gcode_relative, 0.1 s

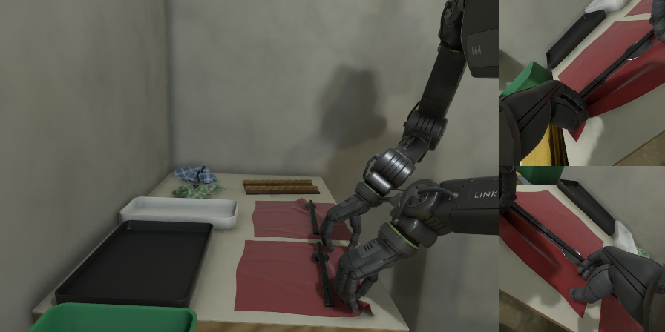R 363 -27 19, 0 3 -100, 100 -2 0, 28, tips 12 19 105, 18 59 105, 3 60 106, -10 60 102, -23 61 92. L 371 153 11, -1 -4 -100, -100 1 1, 0, tips 14 -40 100, 18 -49 104, 3 -47 103, -10 -46 102, -24 -48 92. Base. Camera 529 714 373, 5 -97 -24, -100 -6 2

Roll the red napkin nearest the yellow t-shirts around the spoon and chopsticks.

T1 G91 G1 X-0.8 Y-0.5 Z0.1 A0.0 B0.0 C0.0 S28.1
